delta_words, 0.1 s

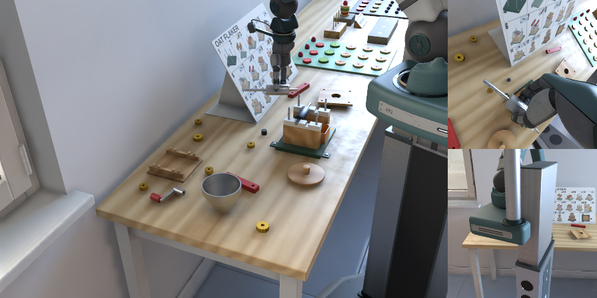R 122 662 1327, -13 79 -60, 19 61 77, 24, tips 14 27 124, 21 66 125, 5 67 125. Base. Camera 849, -3 54 84, 100 5 0

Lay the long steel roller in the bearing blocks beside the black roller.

R right 13 up 4 away 3 cw 13 close 15t502516496i499489497m499493498 B500500500
